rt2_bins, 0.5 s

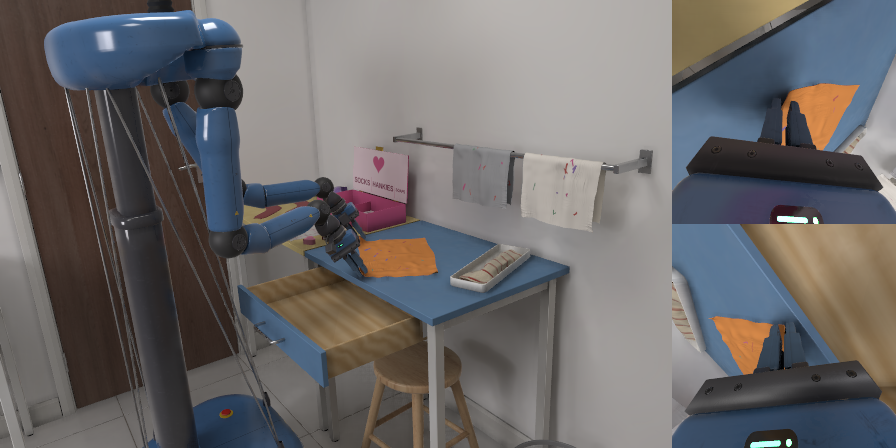R 459 -205 817, 44 -29 -85, -71 46 -53, 9. L 636 65 817, 45 -30 -84, 71 -46 54, 12. Base. Camera -377 -1503 1431, 48 83 -29, 85 -52 -7

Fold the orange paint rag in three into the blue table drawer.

0 125 130 134 126 131 133 185 126 131 133 126 131 132 185 128 128 128
